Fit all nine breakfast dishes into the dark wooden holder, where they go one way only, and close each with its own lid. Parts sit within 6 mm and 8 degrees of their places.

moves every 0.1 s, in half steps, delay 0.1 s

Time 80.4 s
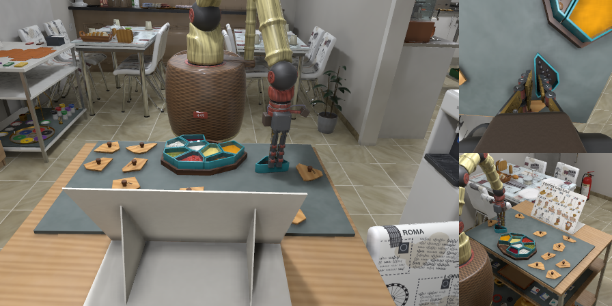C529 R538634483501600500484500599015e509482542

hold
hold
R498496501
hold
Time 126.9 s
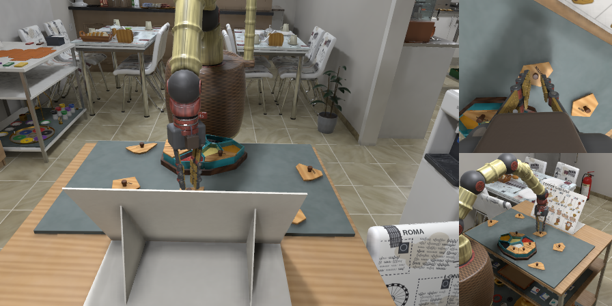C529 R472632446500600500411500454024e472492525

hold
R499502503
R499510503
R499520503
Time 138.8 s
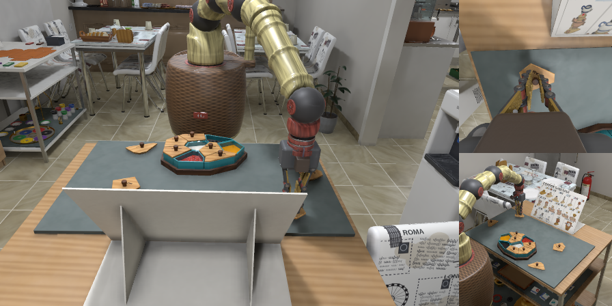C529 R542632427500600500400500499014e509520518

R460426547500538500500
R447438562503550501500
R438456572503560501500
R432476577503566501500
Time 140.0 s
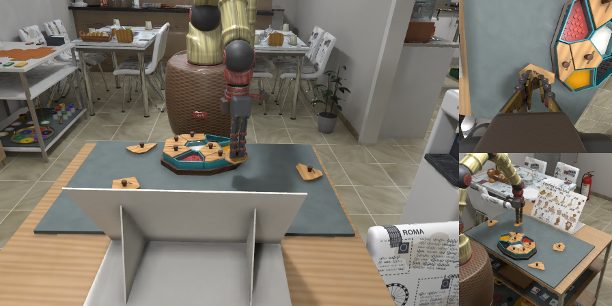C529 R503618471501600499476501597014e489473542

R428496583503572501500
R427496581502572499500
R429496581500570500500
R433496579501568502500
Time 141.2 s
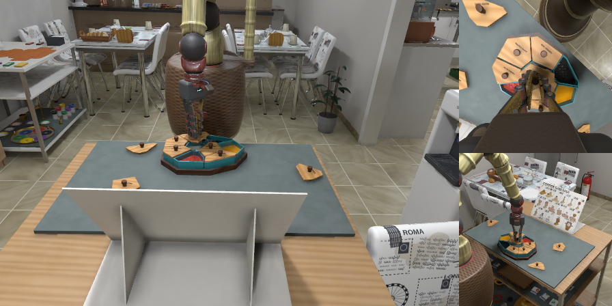C529 R472620506501600499575500566013e472460559

R501518502
R499508503
hold
hold
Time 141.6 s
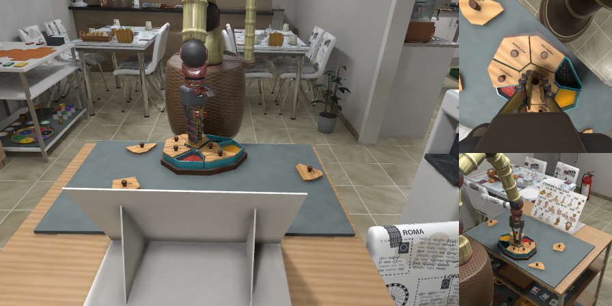C529 R472625506500600499575500566013e472463556

R498496501500502500500
hold
hold
hold
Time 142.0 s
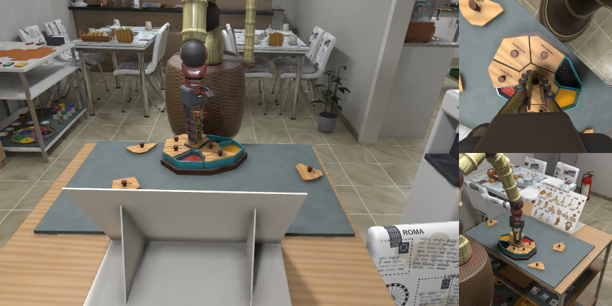C529 R472625506500600499576500565013e472463556

hold
hold
R498498501
hold
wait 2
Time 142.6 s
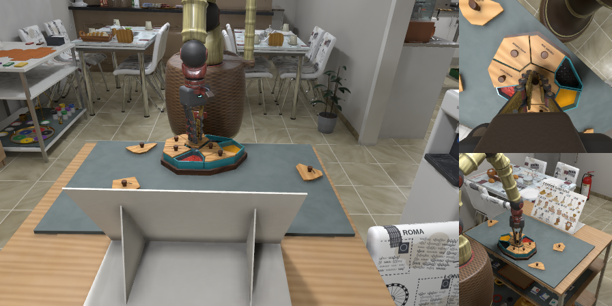C529 R472625506500600499576500565013e472464555

R501498502
R501500502
R499502503500498500500
R498504501
R498508501
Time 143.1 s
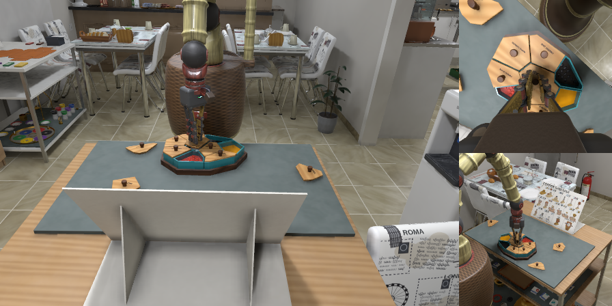C529 R472626506500600499575500566013e472464555

R499508503
R499506503
R499502503
hold
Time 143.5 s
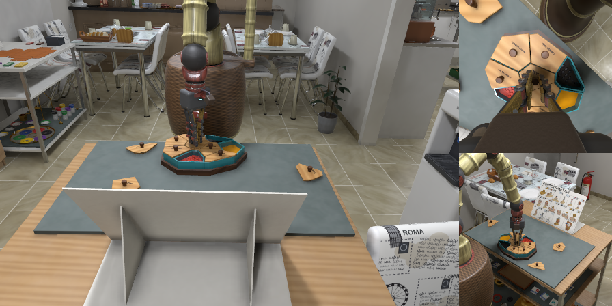C529 R472628506500600499575500566013e472465554

hold
R497500503499500498510
hold
hold
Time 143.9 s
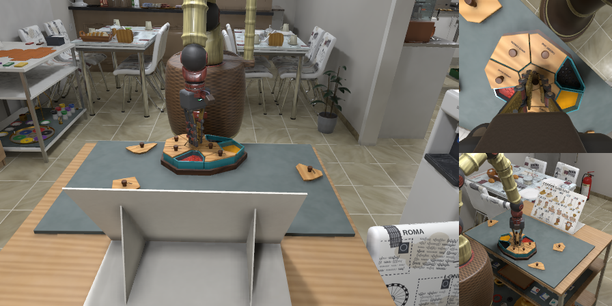C529 R472628506501600499575500566013e472465554

hold
hold
Re502498486
hold
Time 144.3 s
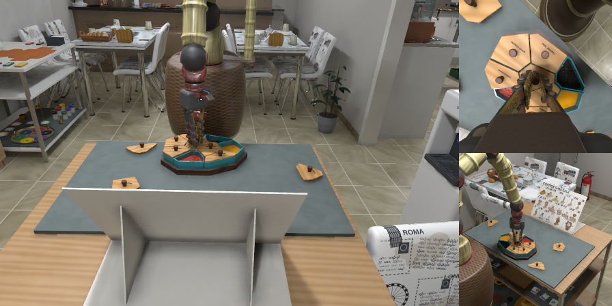C529 R472628506501600499575500566022e472465554

R499500503500500500500
R499496503
R499488503
R498476501
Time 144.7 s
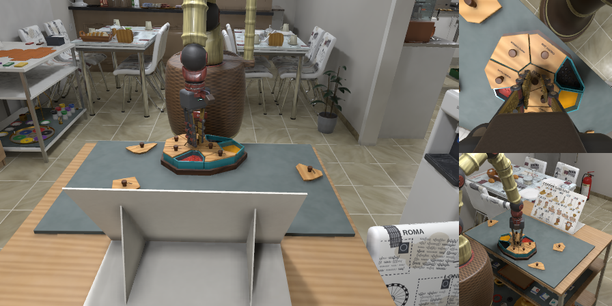C529 R472628506501600499575500566024e472465553

R498466501
R496466500
R489472496
R479482483500498500500
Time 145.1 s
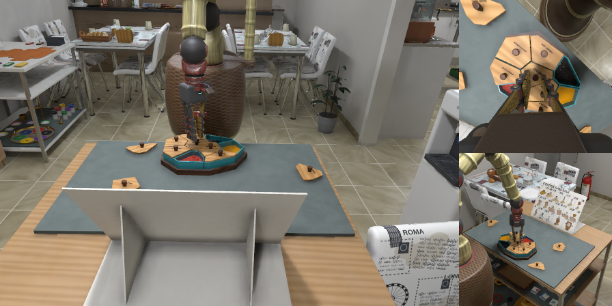C529 R472622506501600499575500566024e472461557

R469492470
R454498457500498500500
R442498445500496500500
R431498435500494500500
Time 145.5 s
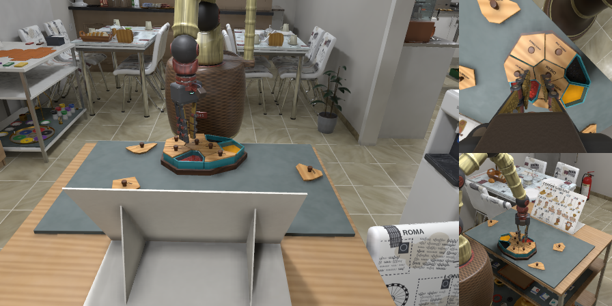C529 R464621498501600499574500567024e468462555

R425496426500494500500
R421496424498494501500
R421498422498494501500
R421500422499494503500
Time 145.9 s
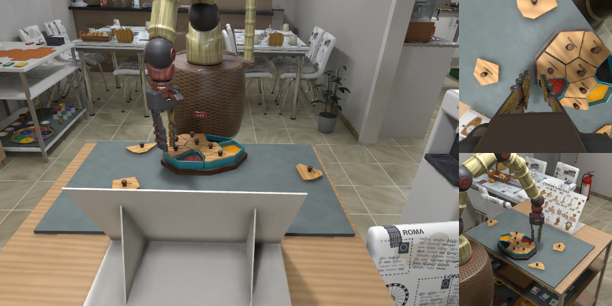C529 R449621482501600499571500570024e460468547

R421504422499494503500
R422510425498494501500
R429518431498496501500
R438524440498496501500
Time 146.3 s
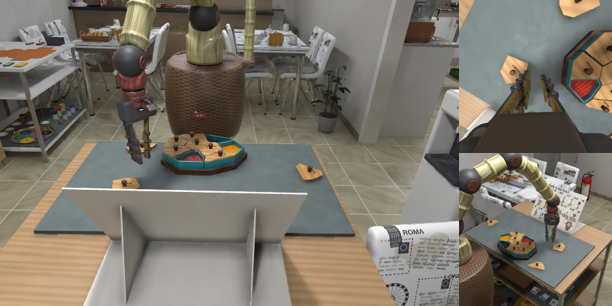C529 R434622467501600500568500573024e452477538

R452528452
R465528467498498501500
R480524480
R490518492496498502500
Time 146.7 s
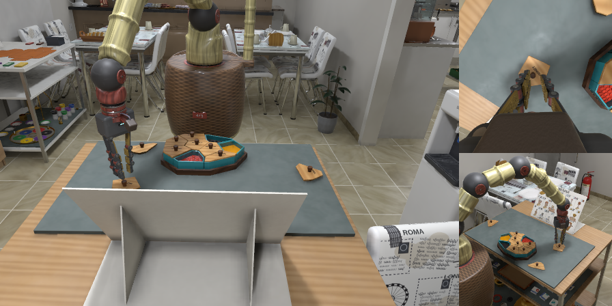C529 R423629456501600500567499574024e445488531

R497510497
R501504502
hold
hold
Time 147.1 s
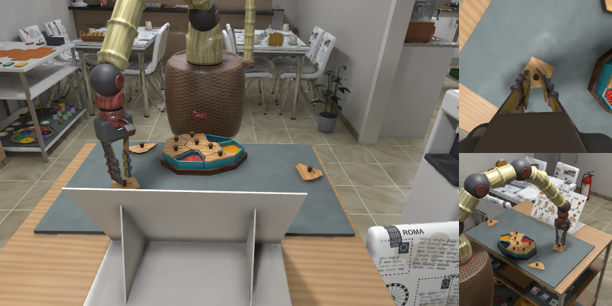C529 R421632455501600499566501575024e444491530

hold
hold
hold
R503496503
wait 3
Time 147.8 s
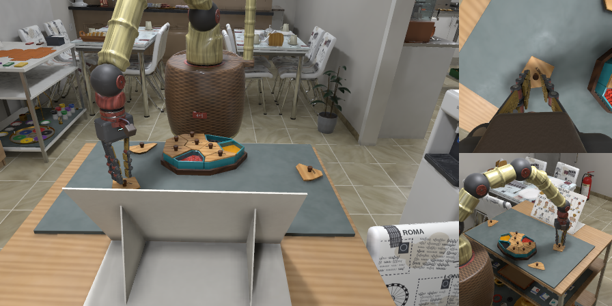C529 R422632455501600498566501575024e444491530

R503502501
R503508501501500502500
R503518501
R503524501500500500476
R501522502
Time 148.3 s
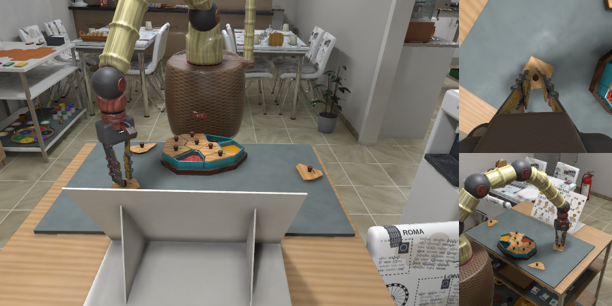C529 R422634455500600499566501575024e445493529

R501512502500500500500
R501502502
hold
hold
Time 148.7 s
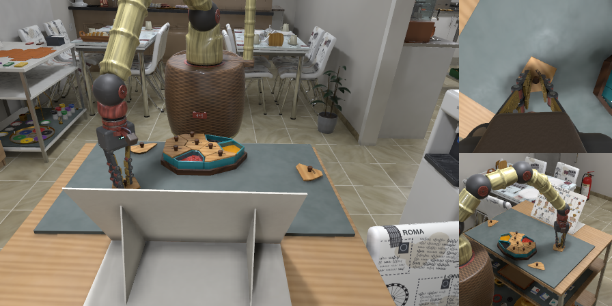C529 R422638454500600499566501575019e444495528

R501498502
hold
hold
hold
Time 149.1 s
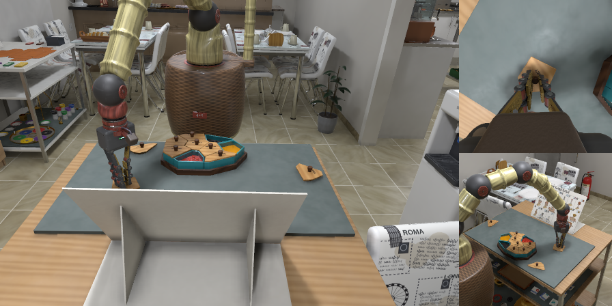C529 R422638455500600499566500575013e444495528

hold
R501490502
R503478503
R510458508
R520442515
